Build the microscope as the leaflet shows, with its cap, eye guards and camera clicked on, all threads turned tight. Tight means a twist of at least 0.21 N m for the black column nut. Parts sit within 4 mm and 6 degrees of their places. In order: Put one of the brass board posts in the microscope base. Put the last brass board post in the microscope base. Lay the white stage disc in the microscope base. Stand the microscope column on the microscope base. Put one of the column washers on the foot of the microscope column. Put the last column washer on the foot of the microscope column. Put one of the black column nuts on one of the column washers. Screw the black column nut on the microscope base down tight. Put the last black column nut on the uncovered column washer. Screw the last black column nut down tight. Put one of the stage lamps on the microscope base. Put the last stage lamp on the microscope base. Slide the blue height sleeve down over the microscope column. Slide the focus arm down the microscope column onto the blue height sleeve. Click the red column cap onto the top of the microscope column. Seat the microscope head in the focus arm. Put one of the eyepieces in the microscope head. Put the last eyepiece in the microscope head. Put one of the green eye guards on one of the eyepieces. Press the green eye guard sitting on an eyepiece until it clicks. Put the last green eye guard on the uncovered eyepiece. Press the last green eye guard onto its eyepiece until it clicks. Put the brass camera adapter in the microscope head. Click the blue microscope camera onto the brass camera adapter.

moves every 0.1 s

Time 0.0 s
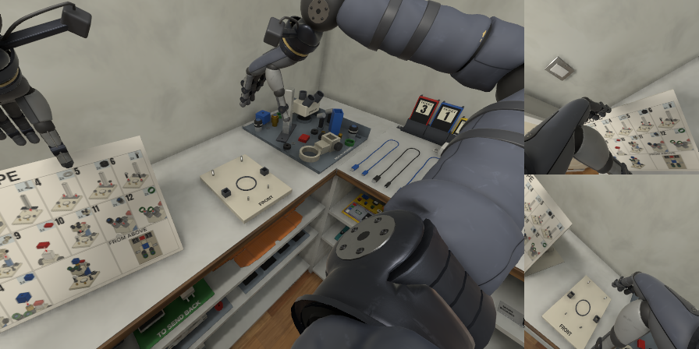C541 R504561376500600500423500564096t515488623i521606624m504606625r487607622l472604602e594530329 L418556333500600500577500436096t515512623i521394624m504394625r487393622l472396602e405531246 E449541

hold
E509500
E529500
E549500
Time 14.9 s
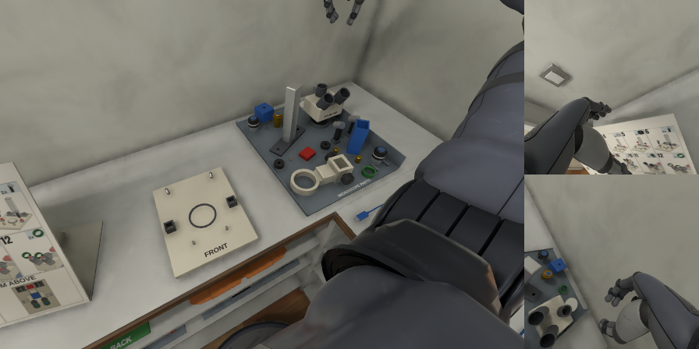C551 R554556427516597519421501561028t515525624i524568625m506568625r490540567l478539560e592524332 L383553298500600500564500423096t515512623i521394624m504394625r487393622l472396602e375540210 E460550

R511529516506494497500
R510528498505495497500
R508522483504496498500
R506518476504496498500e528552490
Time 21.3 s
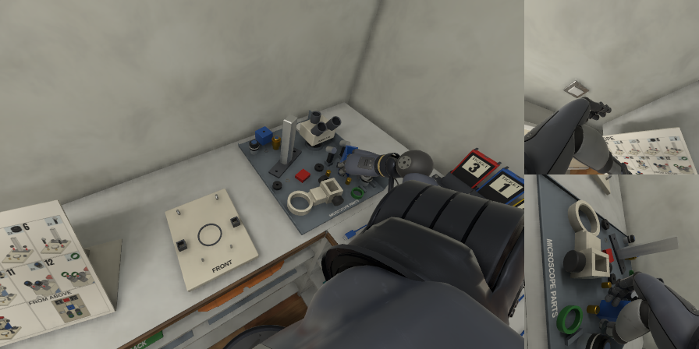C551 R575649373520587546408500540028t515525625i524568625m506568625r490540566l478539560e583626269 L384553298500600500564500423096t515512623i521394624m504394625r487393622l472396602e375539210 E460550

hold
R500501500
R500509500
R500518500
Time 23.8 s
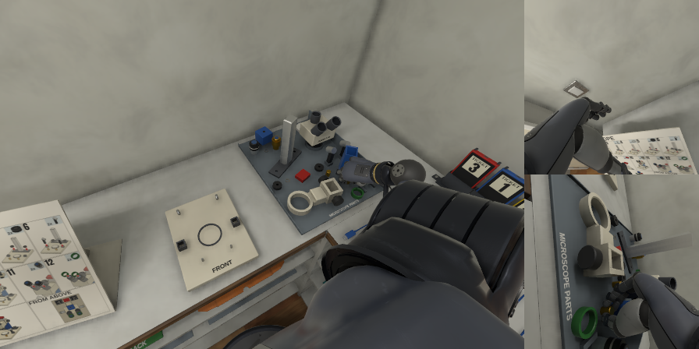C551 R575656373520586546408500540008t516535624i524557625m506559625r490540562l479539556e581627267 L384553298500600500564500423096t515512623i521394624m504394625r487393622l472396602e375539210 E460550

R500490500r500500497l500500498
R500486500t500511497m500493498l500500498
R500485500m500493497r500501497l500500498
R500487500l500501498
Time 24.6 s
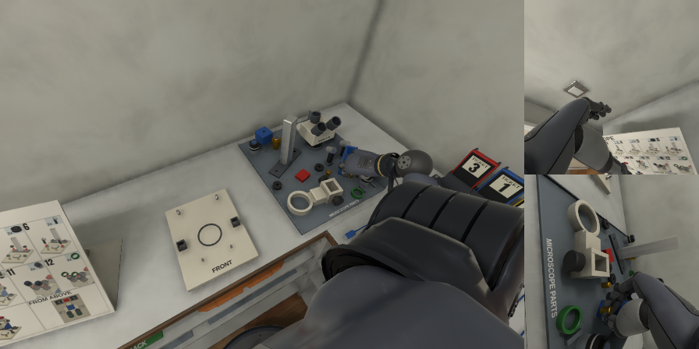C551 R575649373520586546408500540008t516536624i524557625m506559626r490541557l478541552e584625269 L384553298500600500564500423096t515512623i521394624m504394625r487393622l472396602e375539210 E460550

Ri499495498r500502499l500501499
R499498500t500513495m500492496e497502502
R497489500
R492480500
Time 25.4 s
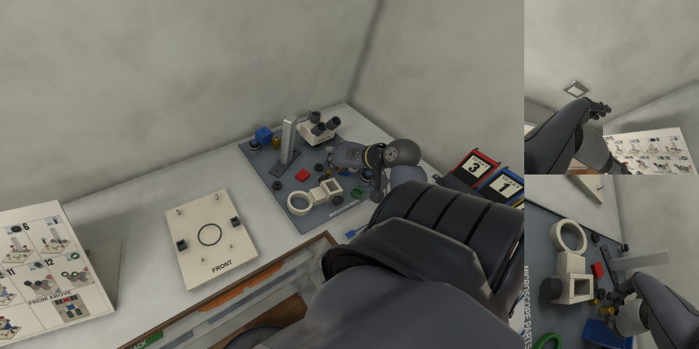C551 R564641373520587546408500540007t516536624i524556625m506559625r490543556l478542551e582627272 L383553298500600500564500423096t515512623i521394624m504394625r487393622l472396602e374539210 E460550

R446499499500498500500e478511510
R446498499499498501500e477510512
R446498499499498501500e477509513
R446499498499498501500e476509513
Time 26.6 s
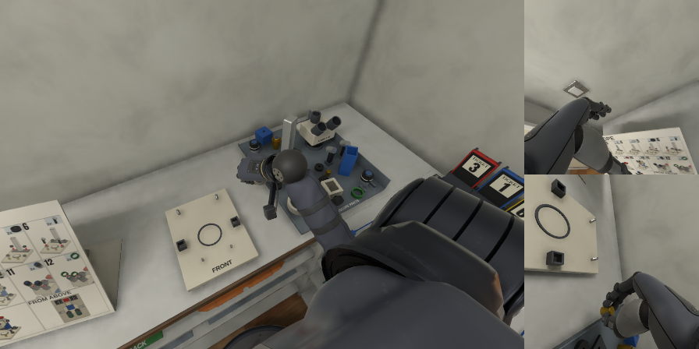C551 R496639359514588545405500530007t515536624i524556625m506559625r490543556l478542551e559635283 L384553298500600500564500423096t515512623i521394624m504394625r487393622l472396602e375539210 E460550

R465498460499498500500e498500498
R468499457499497500500e497501495
R472499455499497501500e498501495
R474498453499498501500e498502497
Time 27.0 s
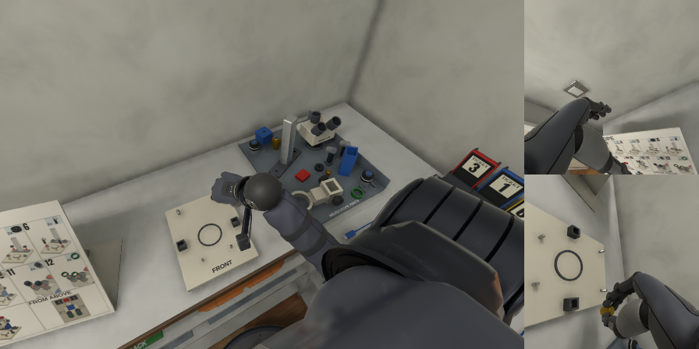C551 R482639341513589545404500527007t515536624i524556625m506559625r490543556l478542551e558635281 L384553298500600500564500423096t515512623i521394624m504394625r487393622l472396602e375539210 E460550

R475498453499498500500e496501502
R474499453499498500500e492501505
R474499453e488501504
R475501454499498500500e486501505
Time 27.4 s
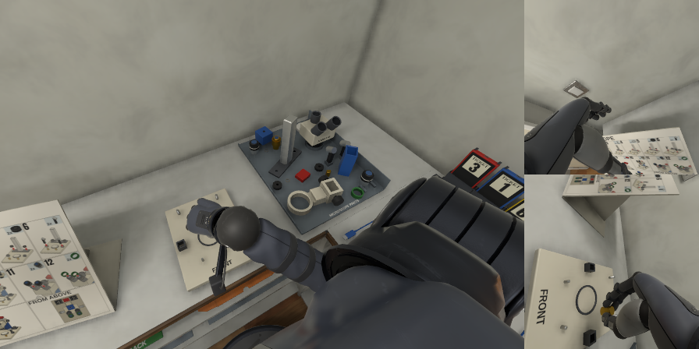C551 R471638321512589544403500525007t515536624i524556625m506559625r490543556l478542551e555636282 L384553298500600500564500423096t515512623i521394624m504394625r487393622l472396602e375539210 E460550

R479508461e490501504
R484517470e496501499
R491523483t499513497m500491496
R496523492
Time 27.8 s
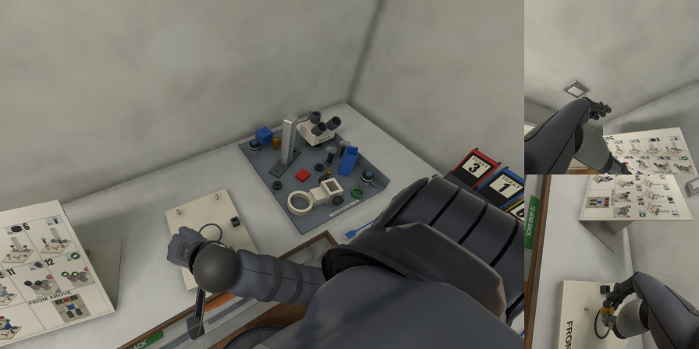C551 R464644308511589544403500524007t515535624i524556625m506559625r490543556l478542551e553636282 L384553298500600500564500423096t515512623i521394624m504394625r487393622l472396602e375539210 E460550

R499515498
hold
hold
hold
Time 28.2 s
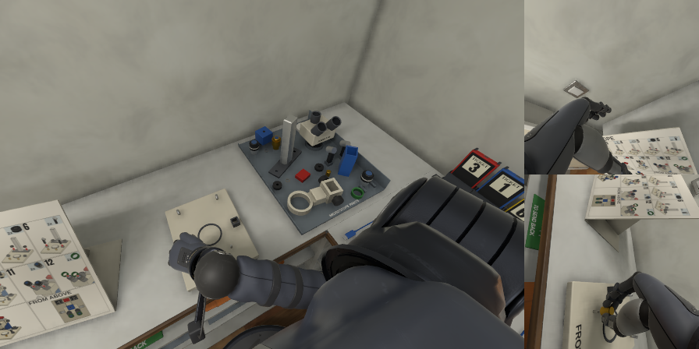C551 R463648308511589544403500524008t515535625i524556625m507559625r490543556l478542551e554636281 L384553298500600500564500423096t515512623i521394624m504394625r487393622l472396602e375539210 E460550

R501500500499500501500
R502502500498500502500
R503504501
R502505501t500514495i499496499m499491496
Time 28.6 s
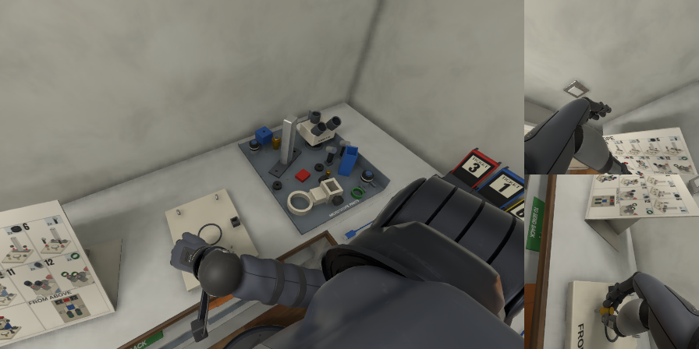C551 R464649308509590542403499524008t515535625i524556625m507559625r490543556l478542551e556635281 L384553298500600500564500423096t515512623i521394624m504394625r487393622l472396602e375539210 E460550

R501506500499500500500
R500506500
R500506500
R500506500
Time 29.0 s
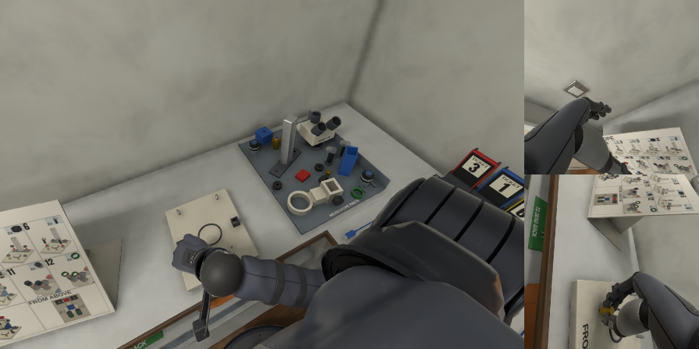C551 R464652308509591541403499524007t515536624i524556625m506559625r490543556l478542551e558635281 L384553298500600500564500423096t515512623i521394624m504394625r487393622l472396602e375539210 E460550

R500506500
R500506500
R500504500
hold
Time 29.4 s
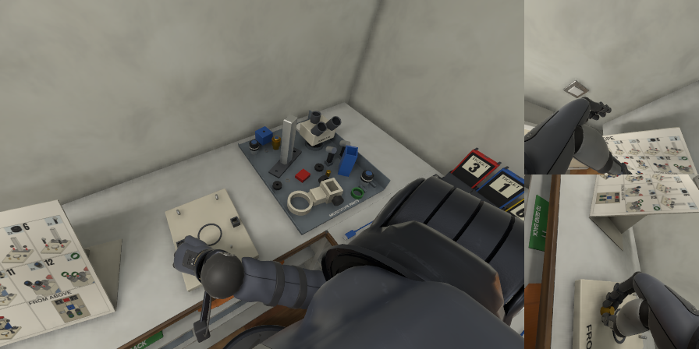C551 R464653308509591541403499524007t515535624i524556625m506559625r490543556l478542551e558635281 L383553298500600500564500423096t515512623i521394624m504394625r487393622l472396602e375539210 E460550

hold
Rt500507498i500498499m500495498
Rt500499500i500499500m500499500
Rt500499500i500502500m500502500
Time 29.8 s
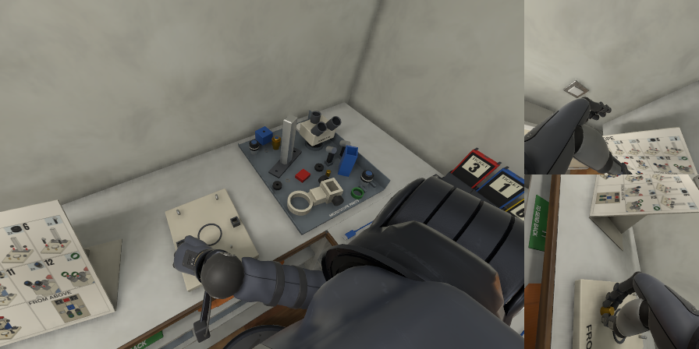C551 R464653308509591541403499524010t515534625i524556625m506560626r490543556l478542551e558635281 L384553298500600500564500423096t515512623i521394624m504394625r487393622l472396602e375539210 E460550

Rt500498500i500503500m500503500
R501501500t500497500i500505500m500504500
Rt500492499i500509500m500507499r500499502l500499501
Rt500492500i500509501m500506500r500497503l501497503
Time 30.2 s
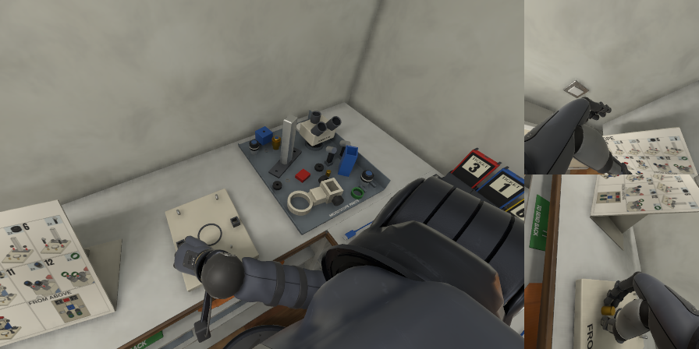C551 R464654308509591541403499524022t515528624i524564625m506566625r490542557l478541551e559635281 L384553298500600500564500423096t515512623i521394624m504394625r487393622l472396602e375539210 E460550

Rt500495500i500506500r500498506l501498505
Ri500503500m500501500r500499504
Rl500500502
R499497499r500500502l500500502
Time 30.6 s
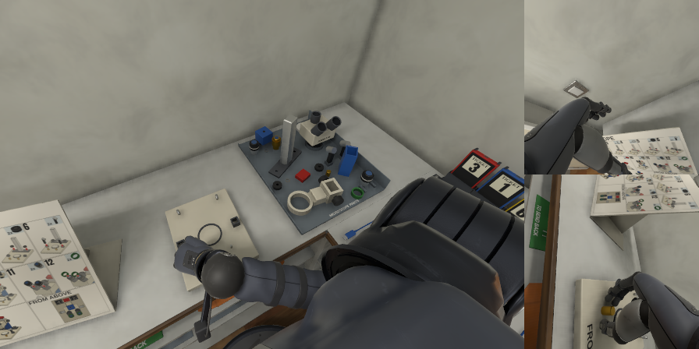C551 R464654308509591541403499524028t515525624i524568625m507568625r490540562l478539556e559635281 L384553298500600500564500423096t515512623i521394624m504394625r487393622l472396602e375539210 E460550

R499492497
R499489495r500500502
R499490495r500500502l500500502
R499493497r500500502
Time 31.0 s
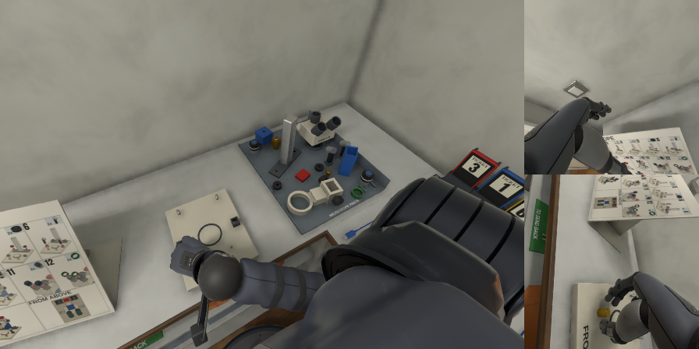C551 R464650306509591541403499524028t515525624i524568625m507568625r490540564l478539558e557636280 L384553298500600500564500423096t515512623i521394624m504394625r487393622l472396602e375539210 E460550

Rr500500502
Rl501500501
R501500500
hold
Rt501499500i500502501m500499500
Rt500491501i498511502m499493496
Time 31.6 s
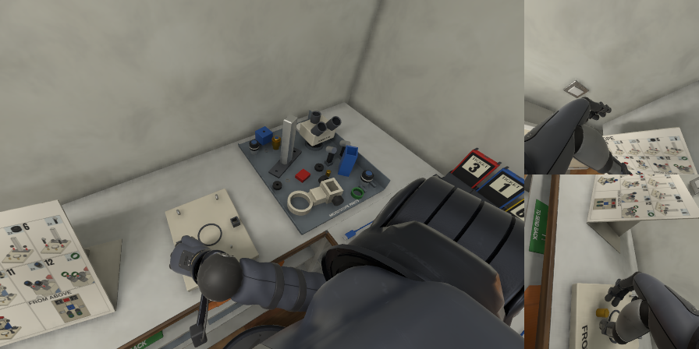C551 R464649306509591541403499524030t515524625i524570626m506568625r490540566l479539559e556636280 L384553298500600500564500423096t515512623i521394624m504394625r487393622l472396602e375539210 E460550

Rt500478502i496524502m498479477
Rt500469499i496531498m499477462
Rt500473497i495524496m498486460
Ri495515496m500496475
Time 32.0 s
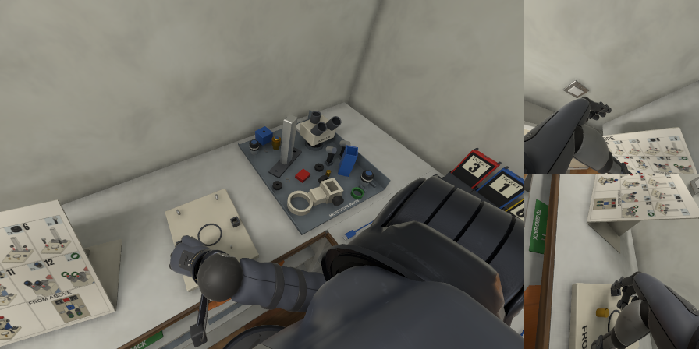C551 R464649306509591541403499524066t515492624i519603625m505543582r490540566l479539559e556636280 L384553298500600500564500423096t515512623i521394624m504394625r487393622l472396602e375539210 E460550

Rt500493498i495505498m501500488
Rm501500495
hold
hold
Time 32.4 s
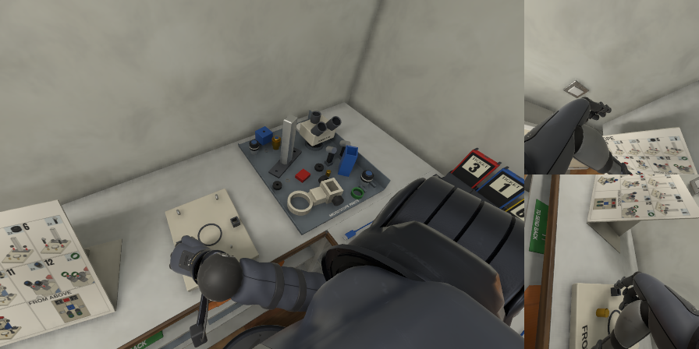C551 R464649306509591541403499524071t515488623i515606624m506544574r490540566l479539559e556636280 L384553298500600500564500423096t515512623i521394624m504394625r487393622l472396602e375539210 E460550

R510496508t500504501i500496501
R521492518t500516502i500484502
R530490529499499500500t500517501i500483501
R534489538499498501500t500513500i500487500
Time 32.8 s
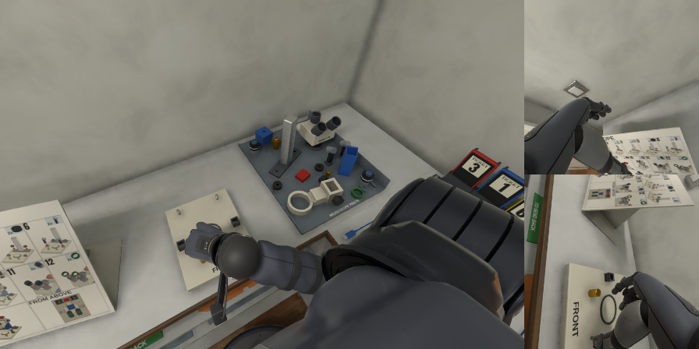C551 R473646315509591541403499523048t515504624i515589625m506544574r490540566l479539559e564633285 L384553298500600500564500423096t515512623i521394624m504394625r487393622l472396602e375539210 E460550

R534489543498498501500t500511500i500489500
R531490546498498500500t500514500i500487500
R526492549498498500500t500514500i500488500
R521493551498498500500t500511500i500488500
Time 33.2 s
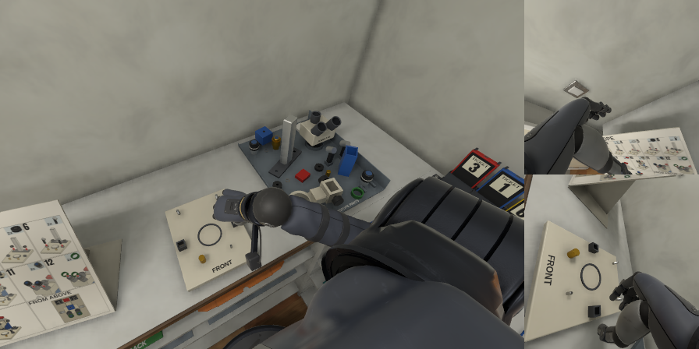C551 R484643332507592539402499520028t515517624i515576625m506544574r490540566l479539560e579624298 L383553298500600500564500423096t515512623i521394624m504394625r487393622l472396602e374539210 E460550

R517495553498497500500t500508500i500495500
R514497554498497500500t500501500i500495500
R514498554497498501500t500503500
R517498552497498501500i500495499
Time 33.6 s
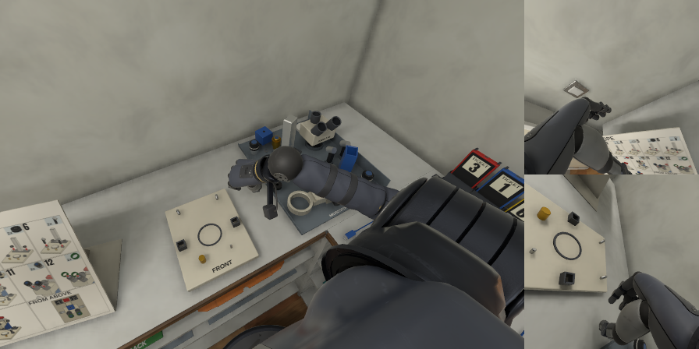C551 R492641357505594535401499516017t515524624i515569625m506543574r490540566l479539560e586613311 L384553298500600500564500423096t515512623i521394624m504394625r487393622l472396602e375539210 E460550

R524498549498497501500i500499500
R531498545498497500500
R540498536497497500500e524471505
R547498527497497500500e528471497
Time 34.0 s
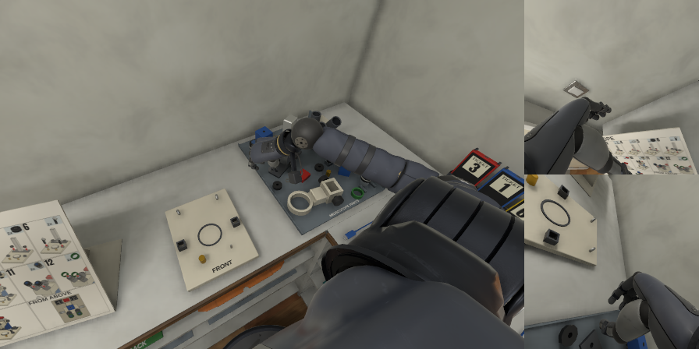C551 R507640374503595532401500511016t515525624i515568625m506543574r490540566l479539560e594601317 L384553298500600500564500423096t515512623i521394624m504394625r487393622l472396602e375539210 E460550

R552499517498497500500e530472489
R554498510498498500500e528478481
R555498503498498500500e524487474
R555499500498498500500e519496470
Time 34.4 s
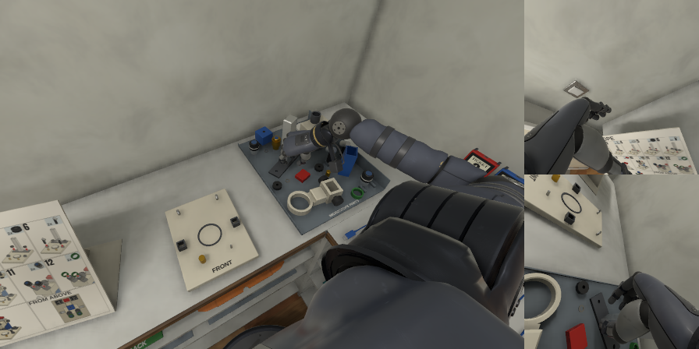C551 R529639378501596529400499508016t515525624i515568625m506543574r490540566l479539560e606592309 L384553298500600500564500423096t515512623i521394624m504394625r487393622l472396602e374539210 E460550

R556501499497498499500e514502470
R555504500497498499500e510504474
R551512505e506504482
R546520510499499499500
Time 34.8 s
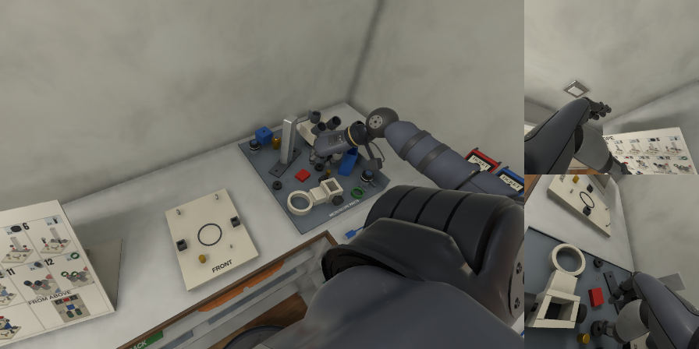C551 R552642379501596527400499505016t515525624i515568625m506543574r490540566l479539560e611593299 L383553298500600500564500423096t515512623i521394624m504394625r487393622l472396602e374539210 E460550

R534522512
R521519510
R509512506
hold
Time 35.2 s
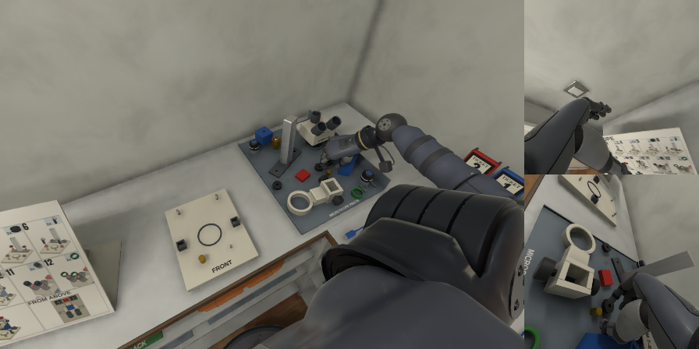C551 R560649383501597526400500505016t515525624i515568625m506543574r490540566l479539560e610595298 L384553298500600500564500423096t515512623i521394624m504394625r487393622l472396602e375539210 E460550

R500500500500500500500
hold
hold
R500509499
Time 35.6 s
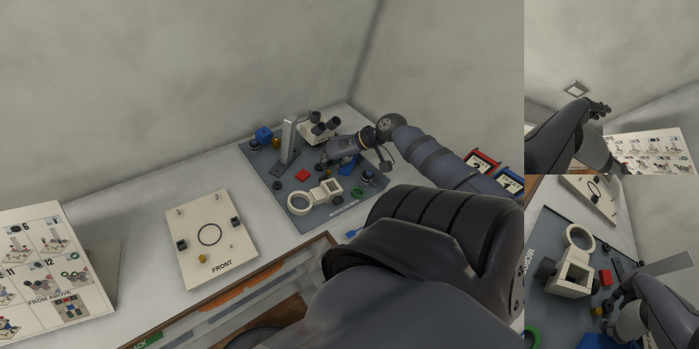C551 R560649383501596526400500505016t515525624i515568625m506543574r490540566l479539560e610595299 L384553298500600500564500423096t515512623i521394624m504394625r487393622l472396602e375539210 E460550

R499518499499500500500
R499518499
R500513500
R500508500
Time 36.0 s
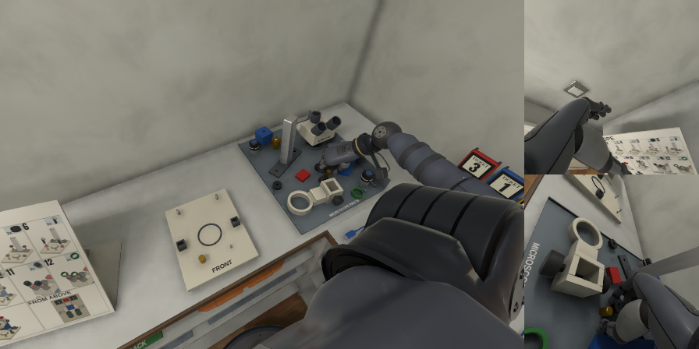C551 R560656382501597525400500505016t515525624i515568625m506543574r490540566l479539560e608597299 L384553298500600500564500423096t515512623i521394624m504394625r487393622l472396602e375539210 E460550

hold
hold
Rt500504500i500496500
Rt500505500i500495500
Rt500505500i500495500
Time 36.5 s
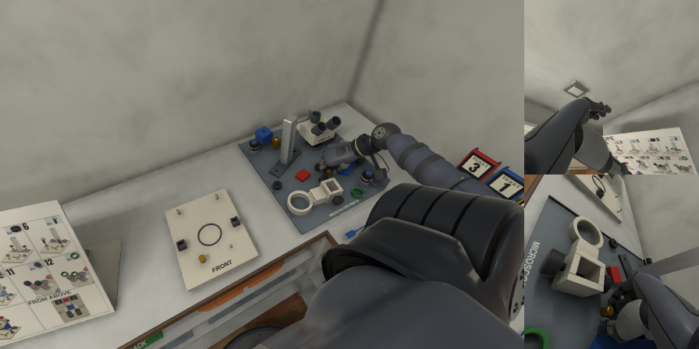C551 R560656383501597525400500505011t515528625i515566626m506543574r490540566l479539560e608597299 L384553298500600500564500423096t515512623i521394624m504394625r487393622l472396602e375539210 E460550

Rt500505500i500494500
Rt500505500i500494500
Rt500505500i500494500
Rt500501499i500497499
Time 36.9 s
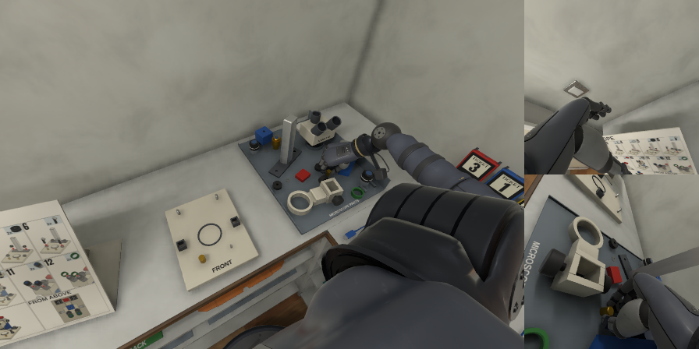C551 R560656383501597525400500505004t515533625i515560626m506543574r490540566l479539560e608597299 L384553298500600500564500423096t515512623i521394624m504394625r487393622l472396602e375539210 E460550

Rt501506498i501494498m500500499r500500499l500500499
Rt501510496i502490496m500500497r500500497l500500497
Rt501513496i502489496
Rm500500497r500500497l501500497
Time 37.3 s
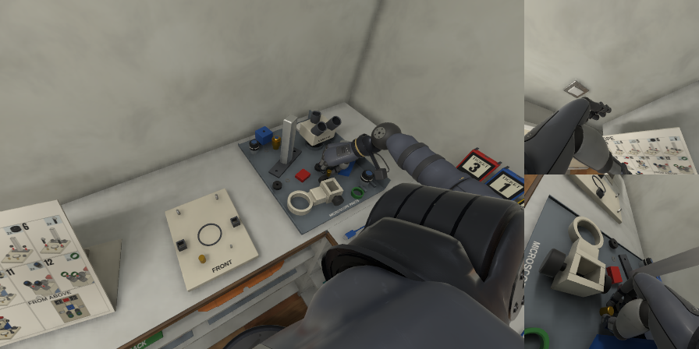C551 R560656383501597525400500505003t515534624i516559625m506544572r490540563l479539557e608597299 L384553298500600500564500423096t515512623i521394624m504394625r487393622l472396602e375539210 E460550

Rm500500497r500500497
R500499500m500500497r500500497l501501498
R500495500m500500497r500500497l500501498
R500490500
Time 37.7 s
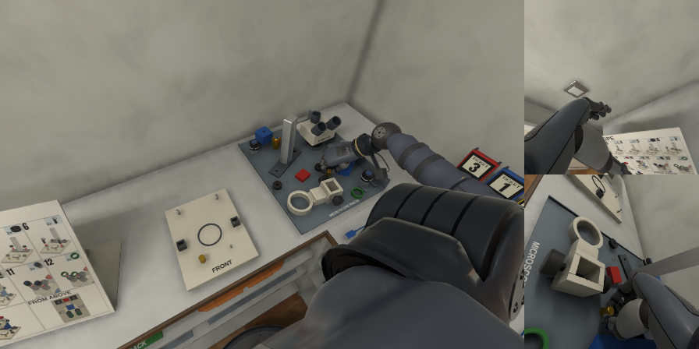C551 R560655383501597525400500505003t515534624i516559625m506544568r490540560l479540554e608597299 L384553298500600500564500423096t515512623i521394624m504394625r487393622l472396602e375539210 E460550

R500486500m500500497r500501497l500500498
R500485500
R500486500t502511497m500500497l500501498
R500489500m500500497r499501499
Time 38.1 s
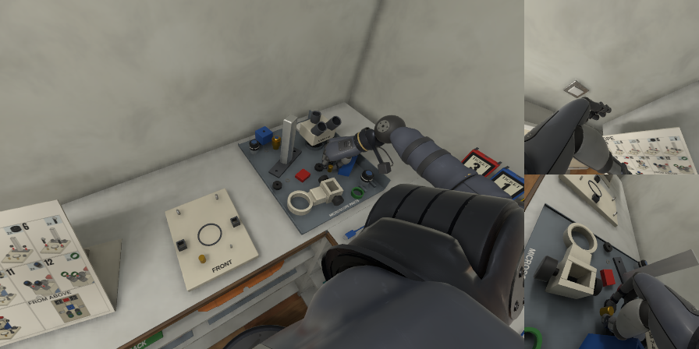C551 R560650383501597525400500505003t515534624i516559625m506544565r491541557l479540552e609595299 L384553298500600500564500423096t515512623i521394624m504394625r487393622l472396602e375539210 E460550

R500494500
hold
Rm500501499r500501499l500501499
hold
R499498499
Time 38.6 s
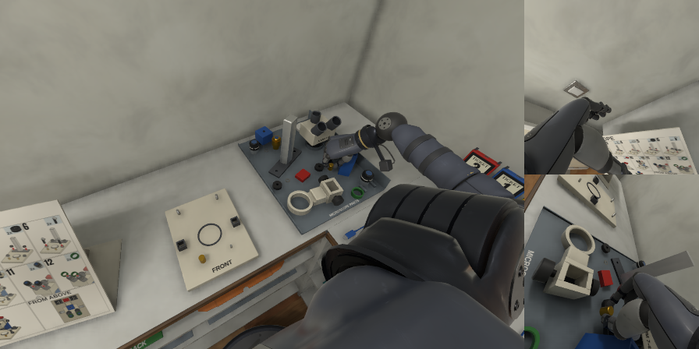C551 R560648383501597525400500505003t515534624i516559625m506545562r490542556l478542551e609595299 L384553298500600500564500423096t515512623i521394624m504394625r487393622l472396602e375539210 E460550

R497488497500499500500
R493479494500498500500e505491499
R483480485500496500500e506491497
R472487476500494500500
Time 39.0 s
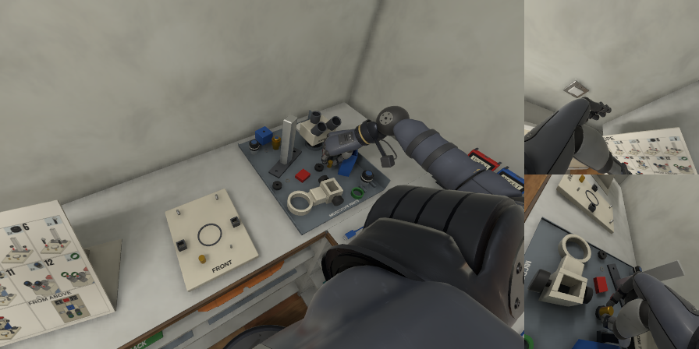C551 R556642380500597525400500501004t515534624i516559625m506545562r490542556l478542551e611592298 L383553298500600500564500423096t515512623i521394624m504394625r487393622l472396602e374539210 E460550

R464493469500492499500
R460496466500491499500
R459498464500490500500
R458498464499489501500
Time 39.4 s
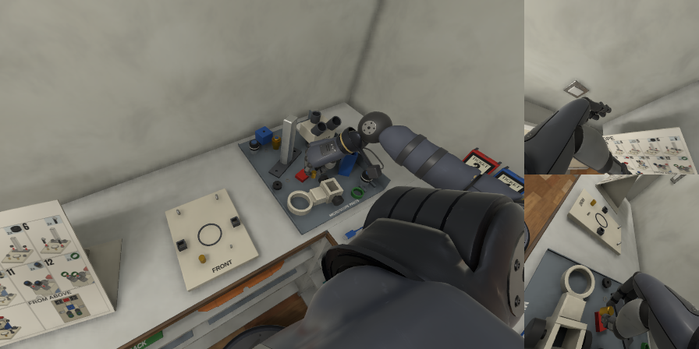C551 R540640366498597526401501489004t515534624i516559625m506545562r490542556l478542551e612592297 L384553298500600500564500423096t515512623i521394624m504394625r487393622l472396602e375539210 E460550

R458498464499488500500e498496510
R458498464500487500500e498493515
R458498464500487500500
R458498464499487500500
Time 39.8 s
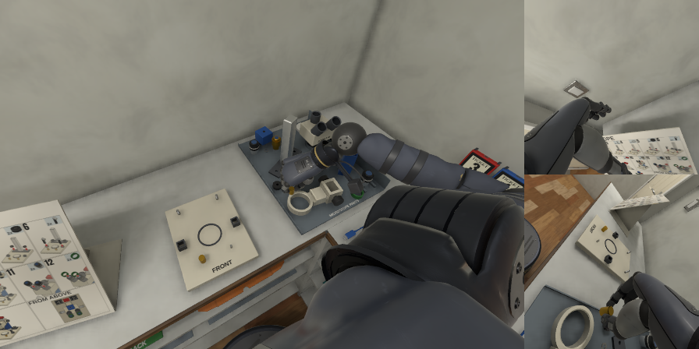C551 R521639350494597525404502471004t515534624i516559625m506545562r490542556l478542551e610590303 L383553298500600500564500423096t515512623i521394624m504394625r487393622l472396602e375539210 E460550

R458498465499487500500
R459498465500488500500
R459498464500488501500e478511525
R458498464500489501500e470526519
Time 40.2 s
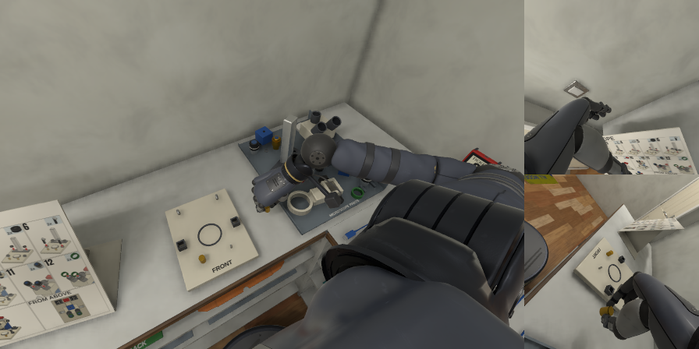C551 R504638335490597523411502454004t515534624i516559625m506545562r490542556l478542551e604590315 L384553298500600500564500423096t515512623i521394624m504394625r487393622l472396602e375539210 E460550

R457498464500490500500e463537514
R458499465499491500500e458540509
R464506470499493500500
R472515476500495501500
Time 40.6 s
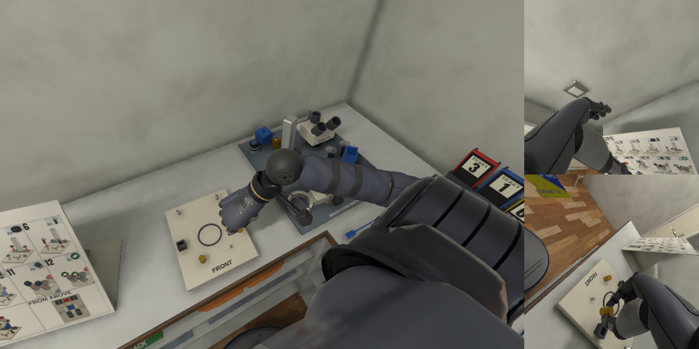C551 R487639321488597522418503443004t515534624i516559625m506545562r490542556l478542551e587606319 L384553298500600500564500423096t515512623i521394624m504394625r487393622l472396602e375539210 E460550

R484522485500497501500
R494523493
R499515498
R500505500500500500500
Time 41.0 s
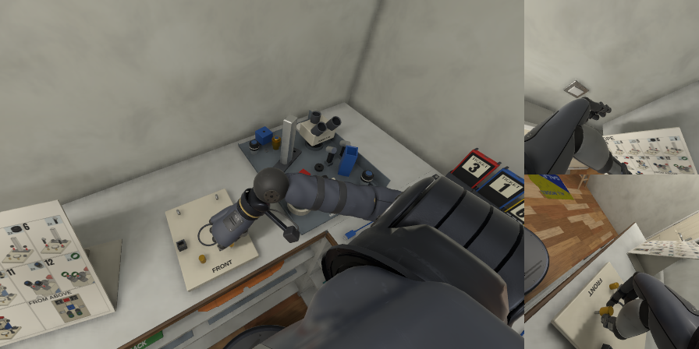C551 R482648317487597521420502441004t515534624i516559625m506545562r490542556l478542551e583612316 L384553298500600500564500423096t515512623i521394624m504394625r487393622l472396602e374539210 E460550

hold
hold
R500501500501500501500
R501503500502500504500
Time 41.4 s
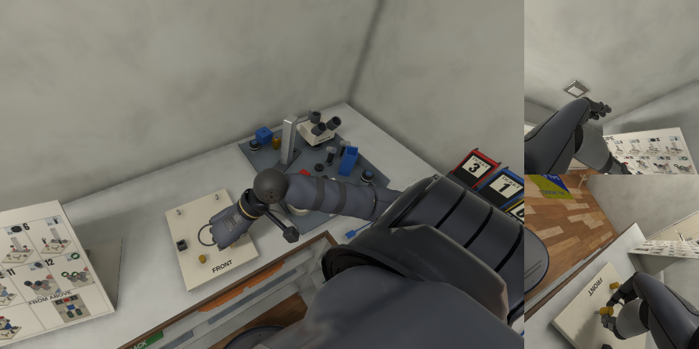C551 R482648317486597522420502441004t515534624i516559625m506545562r490542556l478542551e584612316 L384553298500600500564500423096t515512623i521394624m504394625r487393622l472396602e375539210 E460550

R502504500502500505500
R501503500502500505500
R500503500502500504500
R500505500
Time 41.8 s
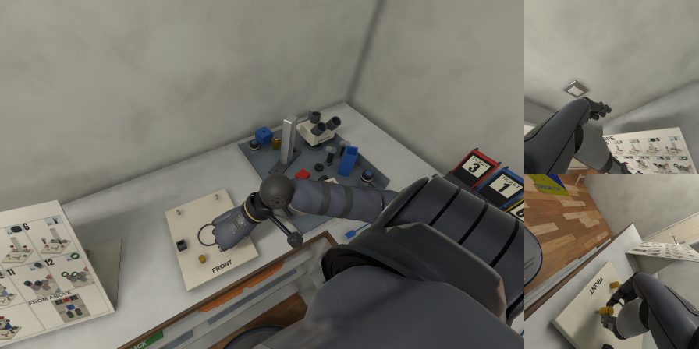C551 R482649317480595524420498441004t515534624i516559625m506545562r490542556l478542551e587611314 L383553298500600500564500423096t515512623i521394624m504394625r487393622l472396602e374539210 E460550

R500505500
R500505499
R500505500
R500505500
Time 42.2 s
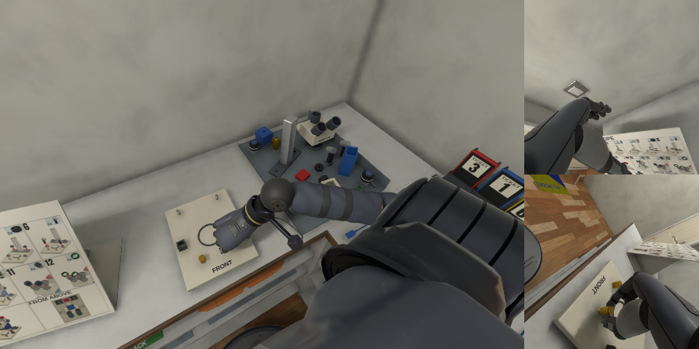C551 R482652317480595525420498441003t515534624i516559625m506545562r490542556l478542551e587611313 L383553298500600500564500423096t515512623i521394624m504394625r487393622l472396602e375539210 E460550

R500505500
R500505500
R500504500
hold
